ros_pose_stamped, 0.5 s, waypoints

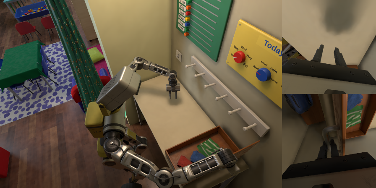R 644 -312 287, 32 11 -94, -33 94 0, 12. L 455 328 113, -3 -34 -94, 100 -8 0, 36. Base. Camera 288 -614 1284, -7 66 -75, 99 -4 -12
right_pose: {position: {x: 0.6436, y: -0.3117, z: 0.2874}, orientation: {x: -0.165, y: 0.971, z: 0.030, w: 0.171}}
right_gripper: {position: 0.0117}
left_pose: {position: {x: 0.4548, y: 0.3284, z: 0.1131}, orientation: {x: 0.723, y: 0.668, z: -0.128, w: 0.118}}
left_gripper: {position: 0.0356}
base: {forward: 0.0000, left: 0.0000, turn_left: 0.000}

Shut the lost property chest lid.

right_pose: {position: {x: 0.6221, y: -0.2505, z: 0.2923}, orientation: {x: -0.176, y: 0.968, z: -0.016, w: 0.179}}
right_gripper: {position: 0.0069}
left_pose: {position: {x: 0.4550, y: 0.3283, z: 0.1131}, orientation: {x: 0.723, y: 0.668, z: -0.129, w: 0.118}}
base: {forward: -0.0001, left: 0.0000, turn_left: 0.000}
